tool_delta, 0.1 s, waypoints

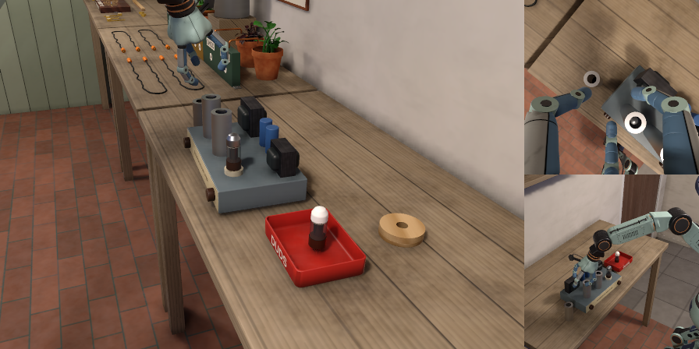R -128 306 1074, 21 91 35, 53 20 -83, 65, tips 0 -41 146, 35 20 147, -35 20 147. Base. Camera 502, 1 47 88, 100 -2 0

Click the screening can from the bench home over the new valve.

R502444543506501490502t500501500i501501500m499500500 B500500500
